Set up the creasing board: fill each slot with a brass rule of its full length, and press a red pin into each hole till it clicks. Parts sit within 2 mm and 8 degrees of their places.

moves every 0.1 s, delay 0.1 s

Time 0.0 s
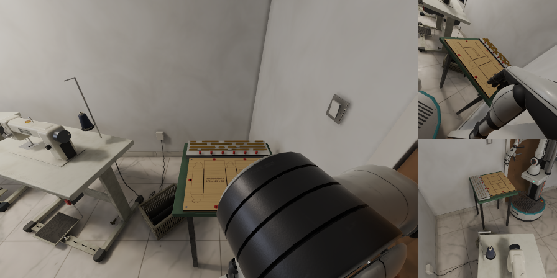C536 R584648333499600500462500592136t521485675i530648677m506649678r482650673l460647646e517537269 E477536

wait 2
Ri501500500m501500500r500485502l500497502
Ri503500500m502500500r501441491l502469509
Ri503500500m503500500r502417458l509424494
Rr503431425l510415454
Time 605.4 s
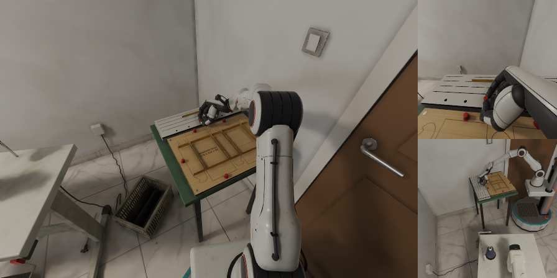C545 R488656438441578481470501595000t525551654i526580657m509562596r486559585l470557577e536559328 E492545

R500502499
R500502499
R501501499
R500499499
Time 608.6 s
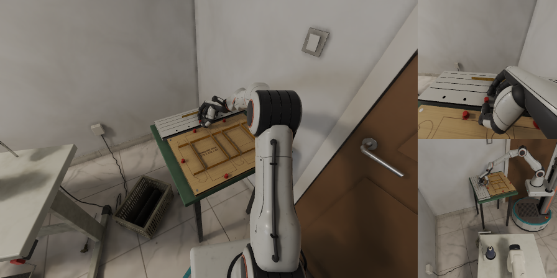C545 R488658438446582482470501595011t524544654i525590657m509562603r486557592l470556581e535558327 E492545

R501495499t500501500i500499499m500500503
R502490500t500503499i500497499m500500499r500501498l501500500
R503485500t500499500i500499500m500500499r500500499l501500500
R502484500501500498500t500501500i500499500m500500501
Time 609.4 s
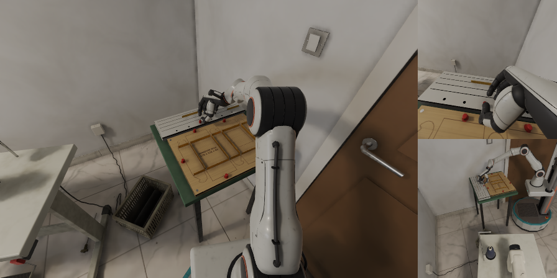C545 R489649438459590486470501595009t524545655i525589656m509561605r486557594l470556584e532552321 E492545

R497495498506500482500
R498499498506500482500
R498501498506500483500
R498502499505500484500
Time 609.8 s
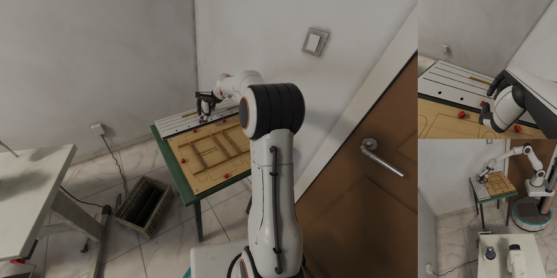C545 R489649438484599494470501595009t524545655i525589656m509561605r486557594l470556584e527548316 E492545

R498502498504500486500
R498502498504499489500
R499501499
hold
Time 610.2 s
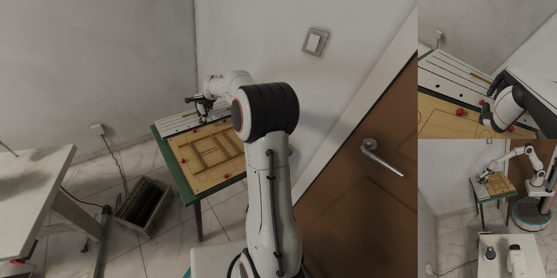C545 R489650438499600499469500595009t524545655i525589656m509561605r486557594l470556584e524547314 E492545

R501500499
hold
hold
R500503499t500501500
R499508498t500502499i500499500r500500499
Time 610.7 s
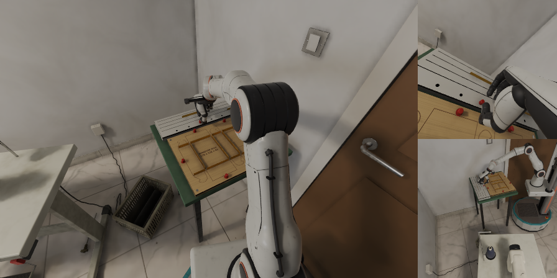C545 R489651438500600499469500595009t524545655i525589656m509561605r486557594l470556584e524547314 E492545

R499510498t500504499i500497499m500501497r500500497l500500498
R500509499t500500499i500499500m500501500r499500500l501500500
R501508499t500502499i500498499m500500499r500500499l500500499
R501506499t500499501i500499501m500500502r500500502l500500501
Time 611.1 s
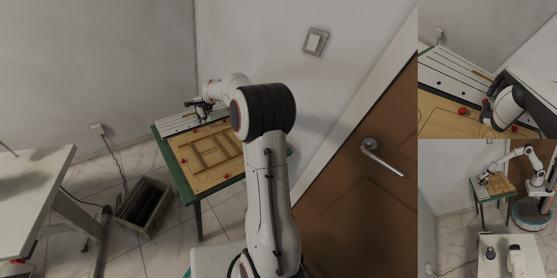C545 R489656438500600499469501595006t524547654i525588656m509562604r486557593l470556584e523548315 E492545

R501504499t500501500i500499500m500500501r500501500
R500502499t500502499i500497499m500500496r500501496l501501497
R500501500t500499500i500499500m500500501r500500501l501500501
Rt500499501r500499502
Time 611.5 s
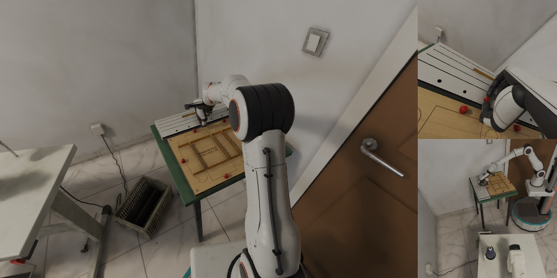C545 R489657438499600499469500595004t524548653i525586656m509562602r486558591l470556582e523549316 E492545

R501499499i500501501l500499502
hold
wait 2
Rt500506500i500495500
hold
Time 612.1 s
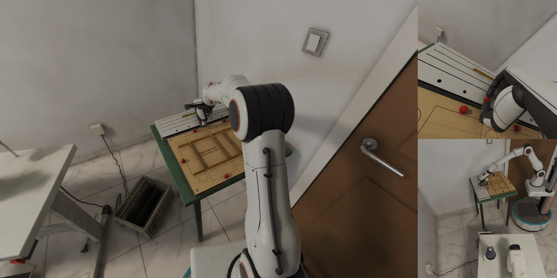C545 R489657438499600499469500595006t524547655i525586657m509561605r486557594l470555584e523549316 E492545

Ri500495500
Rt500499499i500499499
Rt501501498i501497498m500500497r500501497l501501498
Rm500499495r500500496l501501496
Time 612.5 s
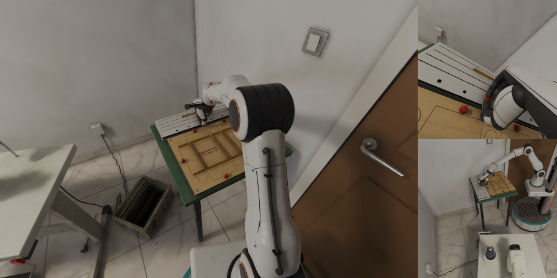C545 R489657438499600499469500595001t524550655i525583657m509561605r486557594l470555584e523549316 E492545

Rr500500496
Rm500500495r500500496l500500496
Rm500500496r500500496l500500497
Rm500500496r500501496l500501497
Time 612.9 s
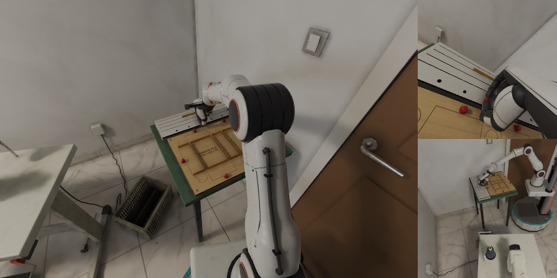C545 R489658438499600499469500595000t525551654i526582656m509561600r486557589l470556580e523549316 E492545

R501498499t500502500m500501497l500501497
R501496499
R500495499i500497499m500501498r499502498
R500493500
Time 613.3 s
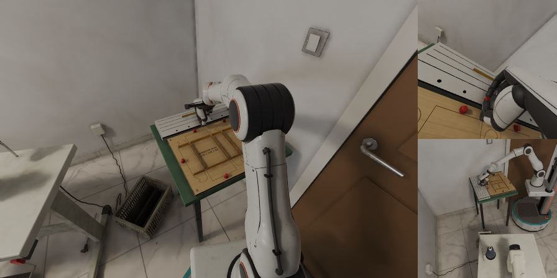C545 R489657438499600499469500595000t525551654i526582656m509562595r486558585l469557576e523549316 E492545

R500492500
R501491499
R501492499
R501492499
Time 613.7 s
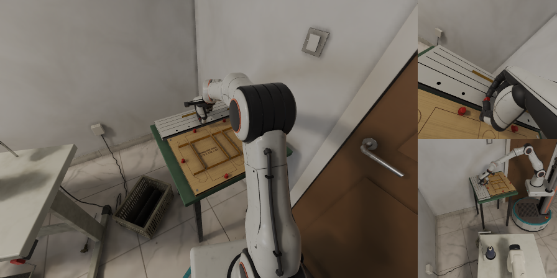C545 R489654438499600500469500595000t525551654i526582657m509562594r486559584l469557576e524548314 E492545

R501494499
hold
hold
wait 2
R506498494
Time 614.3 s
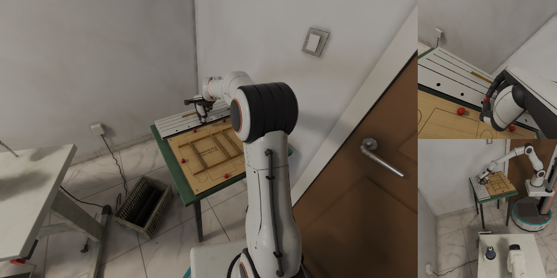C545 R489652438499600499469500595000t525551654i526582657m509562594r486559584l469557576e524547314 E492545

R513498488
R518498484
R521499481
R524498479
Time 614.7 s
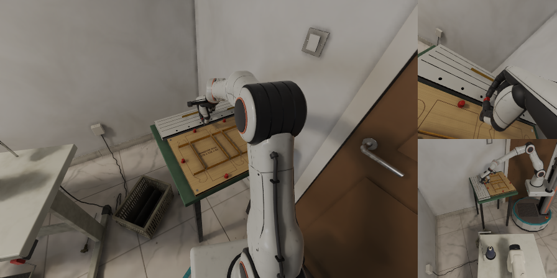C545 R495652433499600500469500595000t525551654i526582657m509562594r486559584l469557576e527543308 E492545

R526498477
R528498474
R531498472
R533498471
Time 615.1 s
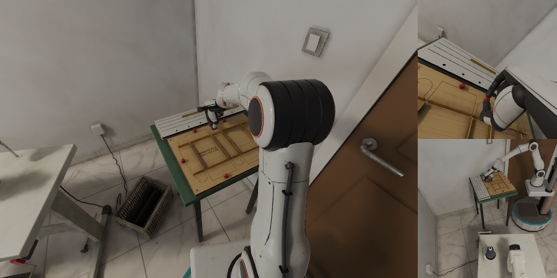C545 R506651422499600500469500595000t525551654i526582657m509562594r486559584l469557576e531538299 E492545

R534499470
R535499469
R536499467
R536500467
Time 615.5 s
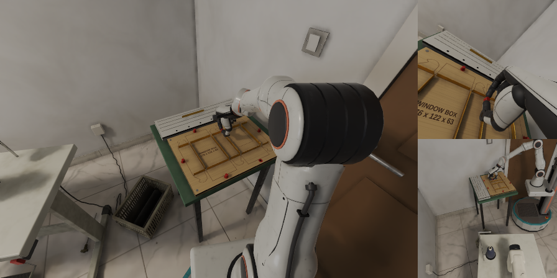C545 R521651409499600501469499595000t525551654i526582657m509562594r486559584l469557576e535534287 E492545

R536500468
R536500468498500499500
R535501468
R534501470
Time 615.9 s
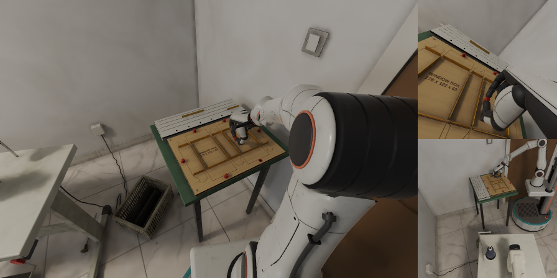C545 R537651395499600500470499595000t525551654i526582657m509562594r486559584l469557576e536532277 E492545

R532501472
R530501474
R527501475
R524501478
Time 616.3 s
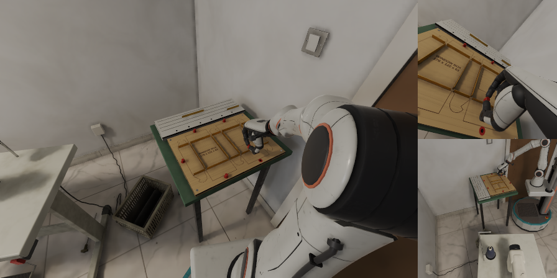C545 R550651383499600500470499595000t525551654i526582657m509562594r486559584l469557576e536531270 E492545

R522501481
R518501484
R515501487
R509500493
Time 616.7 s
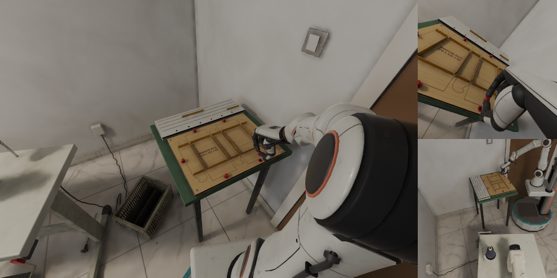C545 R559651375499600500470500595000t525551654i526582657m509562594r486559584l469557576e535531267 E492545

hold
R500500500
hold
hold
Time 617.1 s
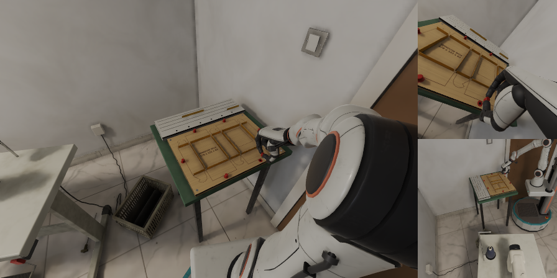C545 R560651374499600499470500595000t525551654i526582657m509562594r486559584l469557576e535531267 E492545

hold
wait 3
R500504501t500508496i501492496m500500501r500500501l501500501
R500508501t501516492i503485492
R500509500t503523488i505479487m500501499r500500498l500501499
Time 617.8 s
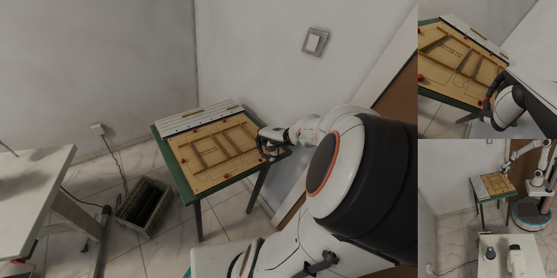C545 R560653374499600499469501595000t524551654i526581656m509562594r486559584l470557576e536531269 E492545

R500508499501500500500i504479488m500501497r500501496l500501497
R500506499m500501496
R500504500m500501497r500501497l500501498
R500502500
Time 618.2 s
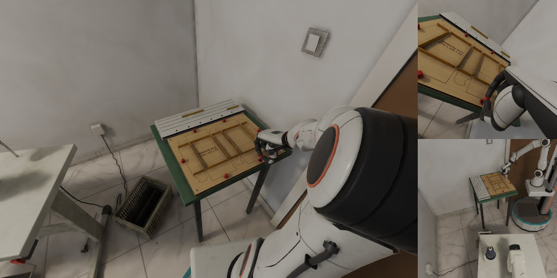C545 R560656374499600500469500595000t524553654i527581656m509563591r486560581l469558574e537531270 E492545

hold
R500500499
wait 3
R500500500
R501501500
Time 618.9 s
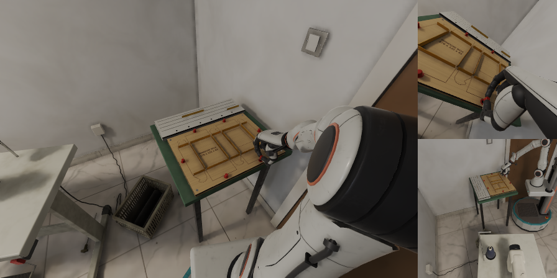C545 R560657374499600500469500595000t524553654i528581656m509564590r486560580l469559573e537531270 E492545

R501503500
R500504500
R500505500
R500505499
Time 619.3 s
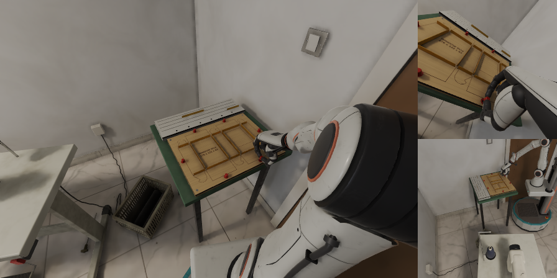C545 R560658374499600500469500595000t524552654i528581656m509564590r486560580l469559573e538531272 E492545

hold
hold
R500499500
R499496500
